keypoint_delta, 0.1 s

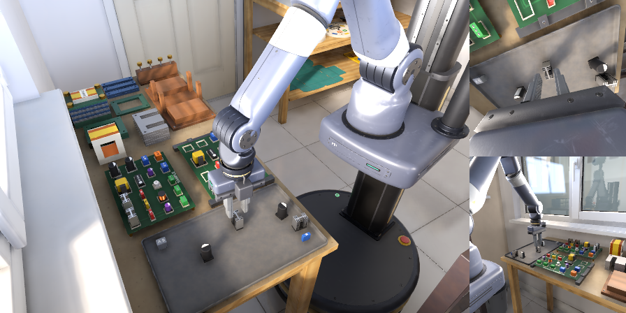R -6 592 495, -1 100 0, 90 1 43, 27. Base. Camera 655, -1 66 75, 100 2 0

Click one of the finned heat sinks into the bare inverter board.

R501507500 B500500500
